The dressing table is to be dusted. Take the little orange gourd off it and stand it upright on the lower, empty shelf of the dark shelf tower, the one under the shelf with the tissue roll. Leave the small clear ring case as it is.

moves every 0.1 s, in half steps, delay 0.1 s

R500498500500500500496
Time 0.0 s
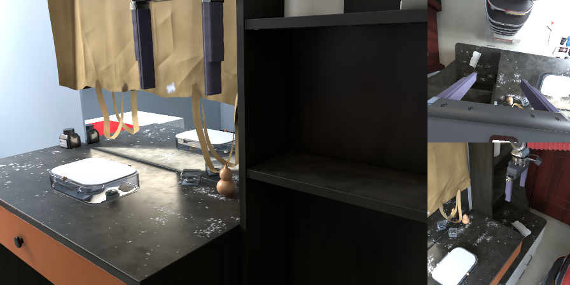C516 R486517397501600500425500566128

R498504509501498498500
R497516520505498495486
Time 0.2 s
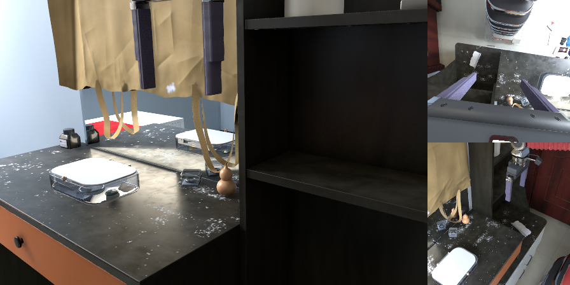C516 R486517398501600500425500566128

R498532536512496490500
R498544552517492487476
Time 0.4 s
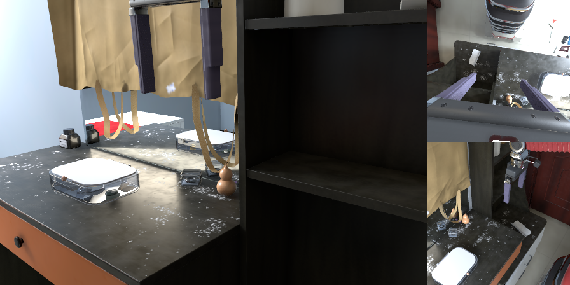C516 R486520400503600503424501565125

R498552565522492481500
R499556571526492480483
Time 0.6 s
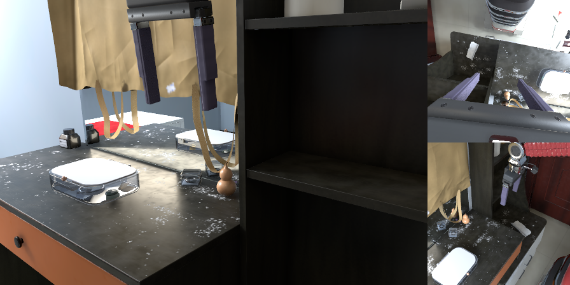C516 R486525407508599510422500563107

R500556573527492480500
R504558572529492479489
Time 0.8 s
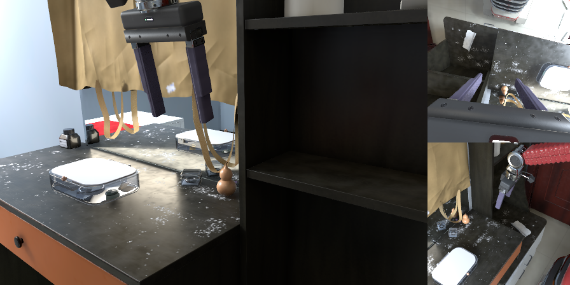C516 R486532414515597519420500561094

R506558571529494479500
R512558569529496479488
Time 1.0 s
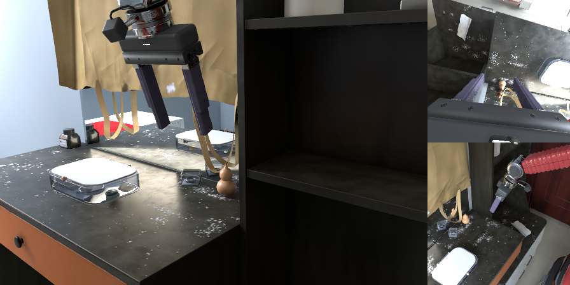C516 R486538422522593530419500558084

R516560570529496479500
R522562571529496479500
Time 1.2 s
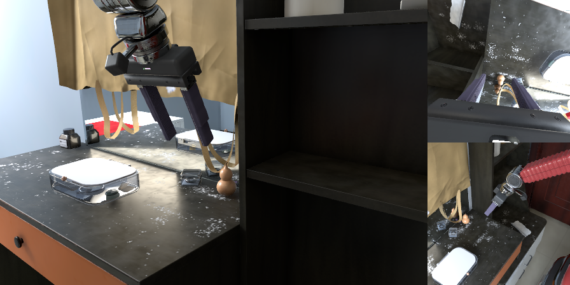C516 R487545430528588539418500557073

R530564568526498482500
R533564563523500485500
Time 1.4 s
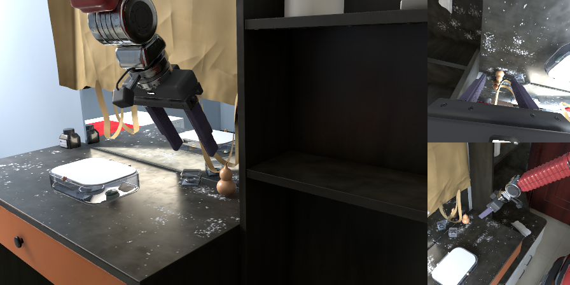C516 R490552437533581548417501556074

R531556556518500489500
R528546546512500492500
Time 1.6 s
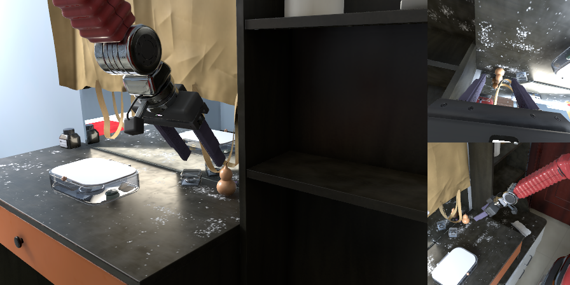C516 R493559444537576554417500556074

R522534533509500493500
R515524523
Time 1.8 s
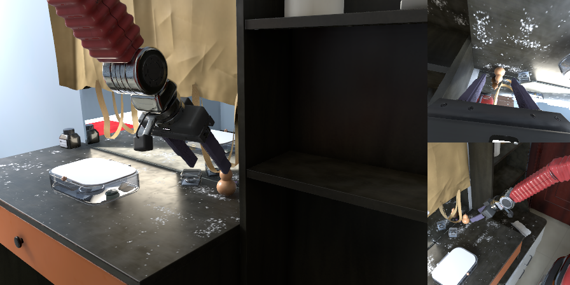C516 R496564449538573556417500556074

R508512512
R504504505
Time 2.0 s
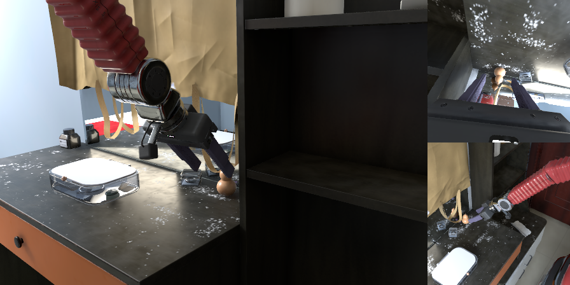C516 R498566451539572557417500556074

hold
hold
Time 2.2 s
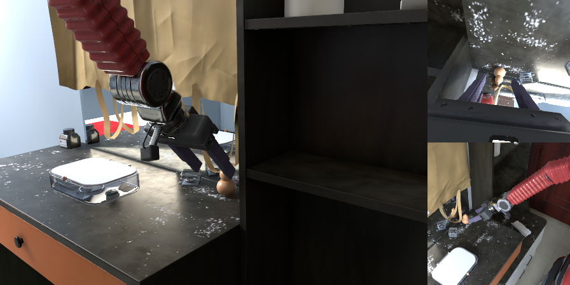C516 R498567451539572557417500556074

R499498498
hold
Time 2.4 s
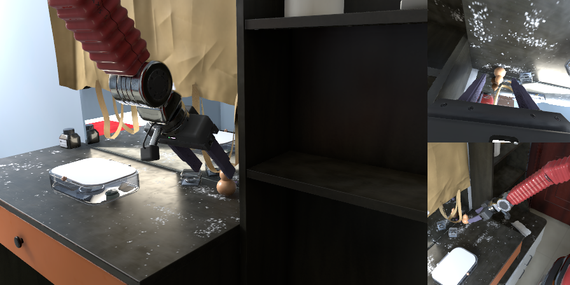C516 R498567451539572557417500556074

hold
R499496498
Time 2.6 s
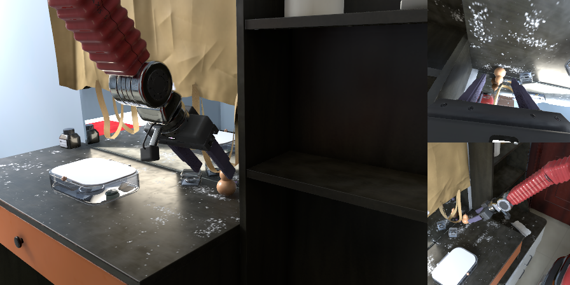C516 R498567451539572557417500556074

hold
hold
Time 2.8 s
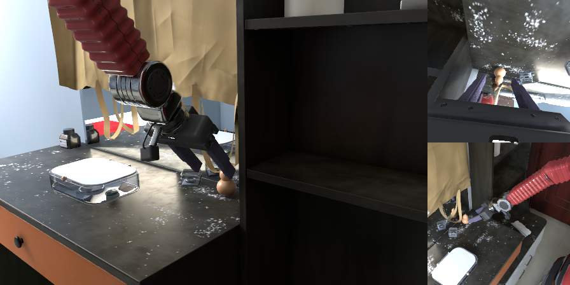C516 R498566451539572557417500556074

R501498502
R505508511
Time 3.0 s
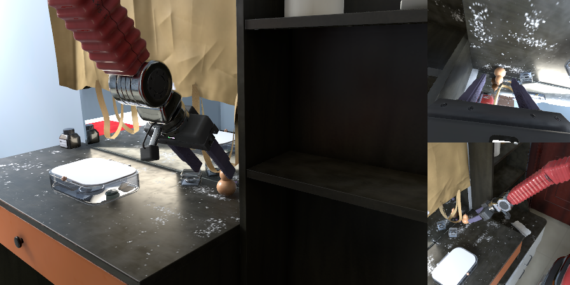C516 R498566451539572557417500556074

R510522522
R518538534
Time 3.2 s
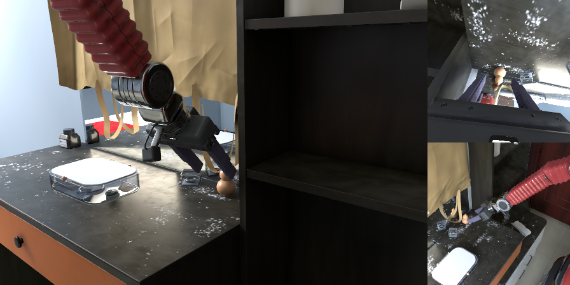C516 R499568453539572557417500556074

R522546541502500499487
R523546537
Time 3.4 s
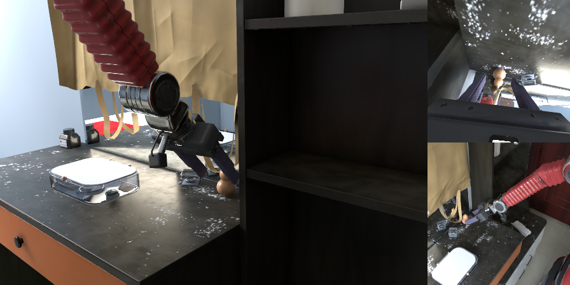C516 R501573457539572557417500556074

R520536532
R515524523
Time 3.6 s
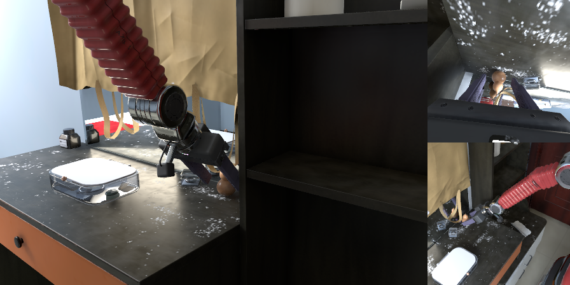C516 R503578461539572558417500556074

R510516514
R506506507
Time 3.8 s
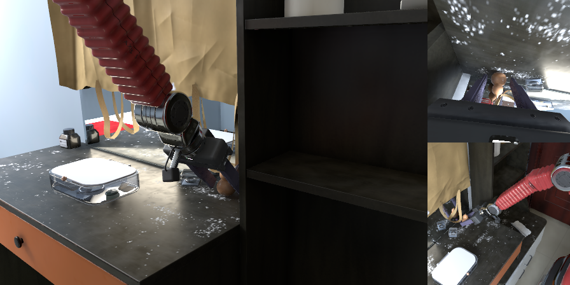C516 R505581463539572558417500556061

hold
hold
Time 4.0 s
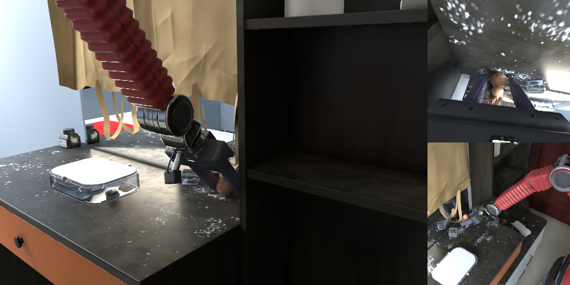C516 R505581464539572558417500556061

R498498499500498500479
hold
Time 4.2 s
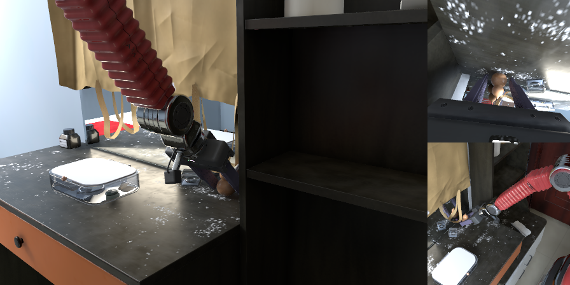C516 R505581464539572558417500556056

R500496500
R500496500
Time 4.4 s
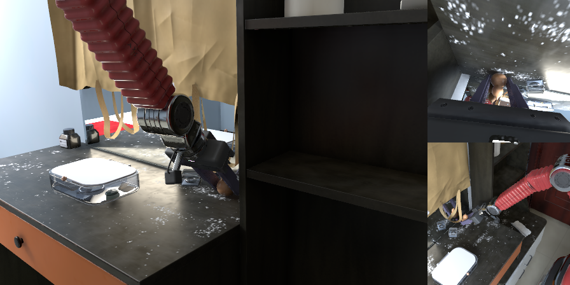C516 R505581463539572558417500555044

hold
hold
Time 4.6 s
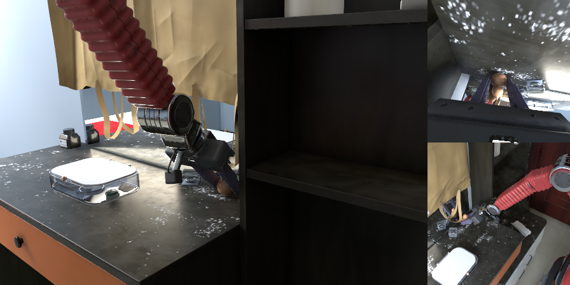C516 R505581464539572558417500555043

R493484490
R485466475
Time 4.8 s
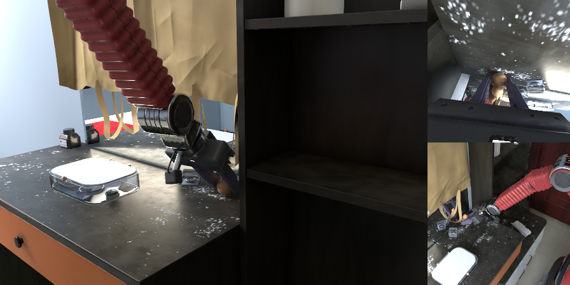C516 R505580463539572558417500555043

R474446460
R467434449
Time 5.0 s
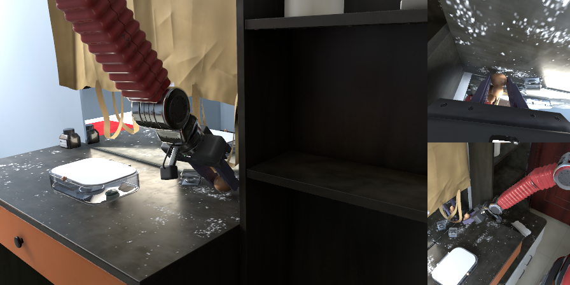C516 R503577460539571558417500555043

R464426440498502501500
R464424431
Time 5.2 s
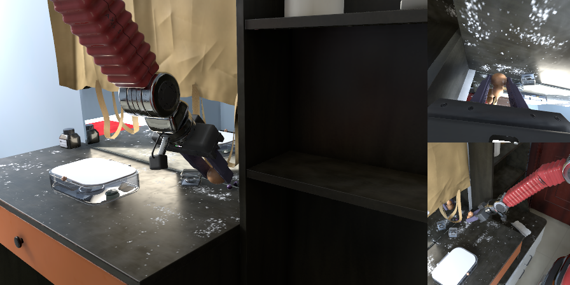C516 R499569454539571558417500556043

R468424424501504502500
R476428417501506502500
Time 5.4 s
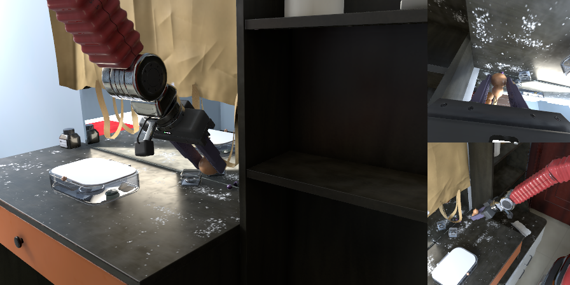C516 R496561446539572558417500556043

R489438410498508501500
R503448401498510501500
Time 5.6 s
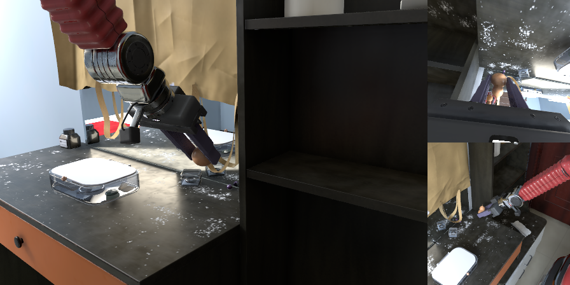C516 R493554437540571557419499558043

R521460398498514501500
R542468399498518501500
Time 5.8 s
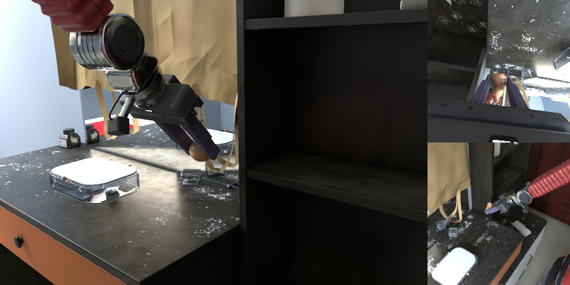C516 R494549427543572555421499562043

R563478409500520500500
R583484420500520500500
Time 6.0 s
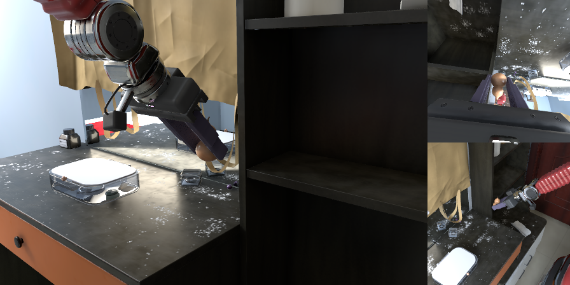C516 R499546417546572552426499567043

R598490435498520501500
R608492450500518500500
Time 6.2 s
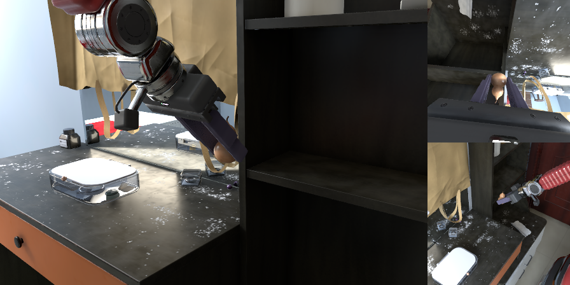C516 R508545409550572548431499572043

R616494469499516498500
R615496486499514498500
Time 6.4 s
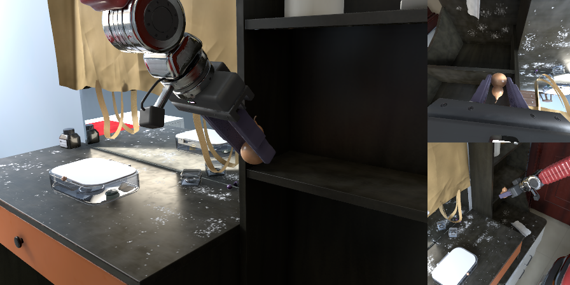C516 R519545405553572545436499577043

R612500505500510500500
R604506520500508500500
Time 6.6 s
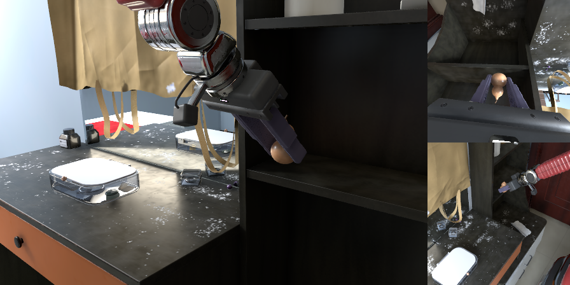C516 R531545405555572542439500579043

R585516528
R562526528501502498500
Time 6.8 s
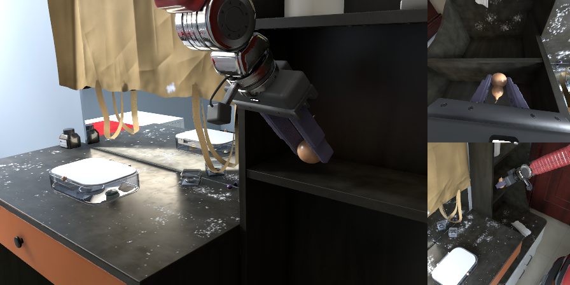C516 R542546408555573541441500581043

R537530521
R518526513
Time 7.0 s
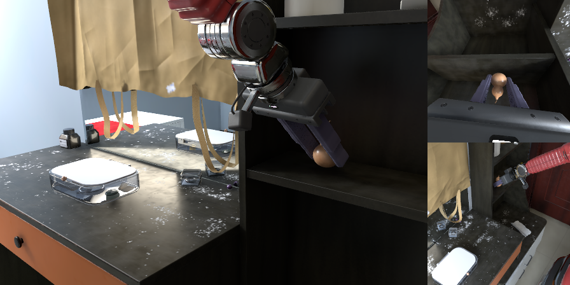C516 R548549411556572541441500581043

R506516507
R501512504
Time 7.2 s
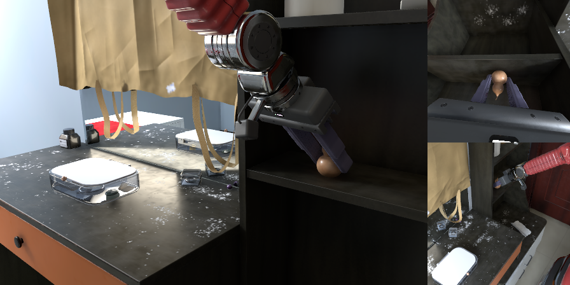C516 R549552412556572541441500581043

hold
hold
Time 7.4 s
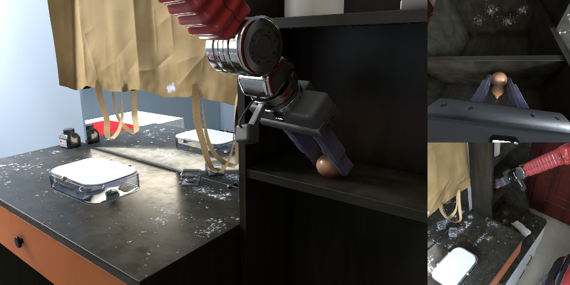C516 R549553412556572541441500581043

hold
R500498500500500500528
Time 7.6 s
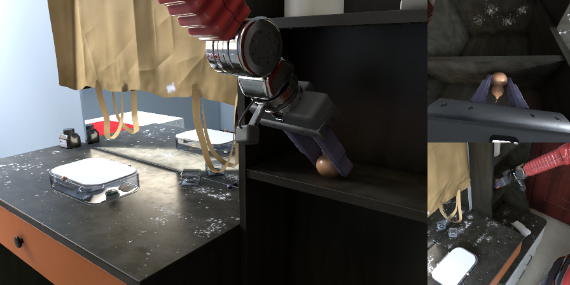C516 R549553412556572541441500581043

hold
hold
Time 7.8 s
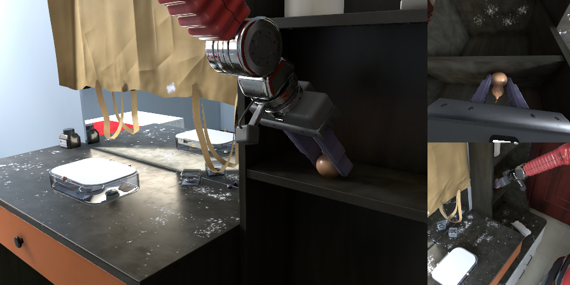C516 R549553412556572541441500581042

hold
R500498500
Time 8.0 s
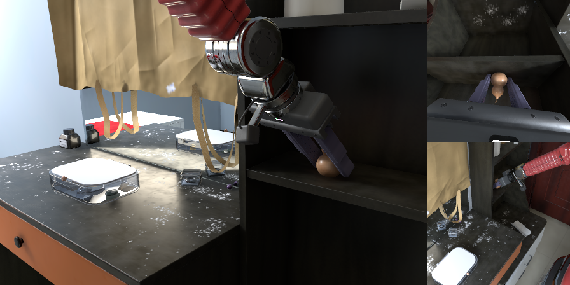C516 R549553412556572541441500581057

hold
hold
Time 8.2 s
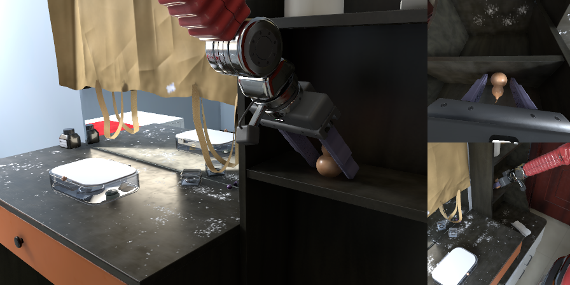C516 R549553412556572541441500581070

hold
hold
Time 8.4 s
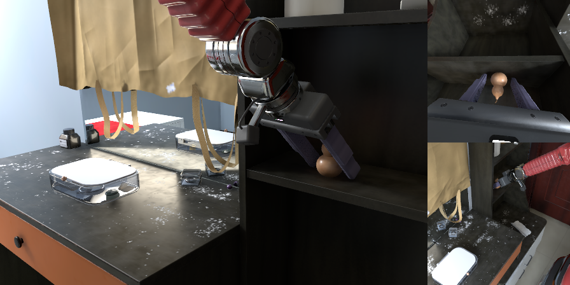C516 R549553412556572541441500581071

R492488494
R482474487
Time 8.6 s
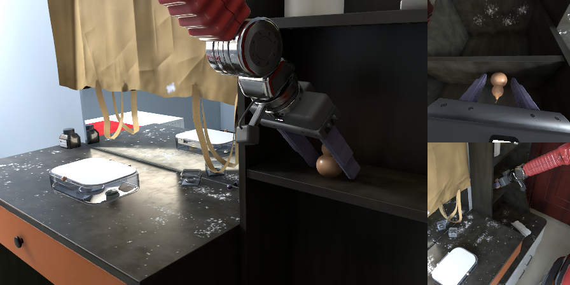C516 R549553412556572541441500581071

R466452474
R453438466
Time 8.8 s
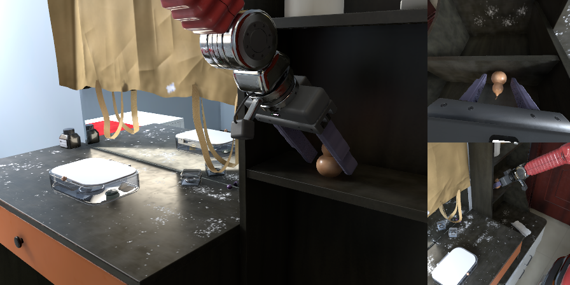C516 R547550410556572541441500581071

R443426460
R440424459
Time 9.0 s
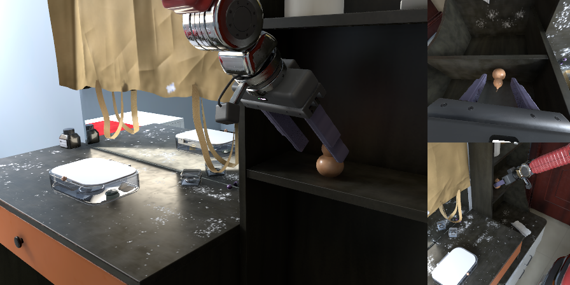C516 R541543406556572541441500581071

R445428462
R455438467
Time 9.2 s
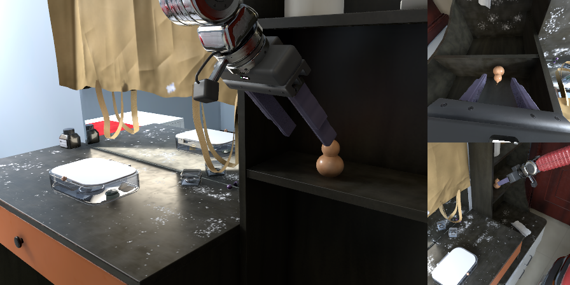C516 R535535402557571541441500581071

R466456474
R477470484
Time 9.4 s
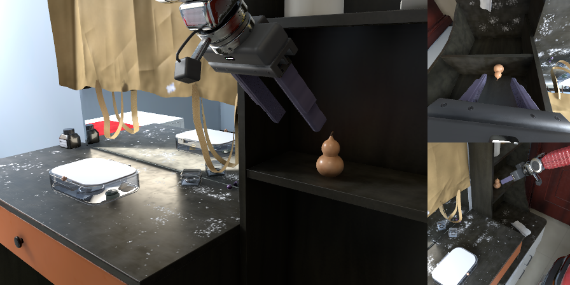C516 R530529399557571541441500581071

R490484493
R497492497
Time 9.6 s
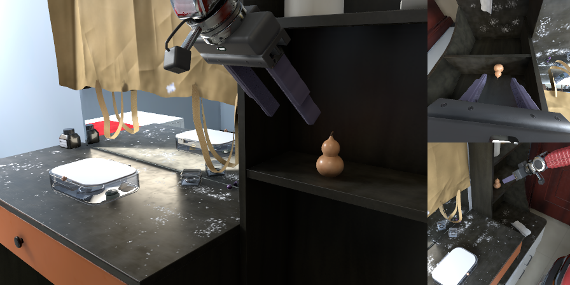C516 R528526397556572541441500581071

hold
hold
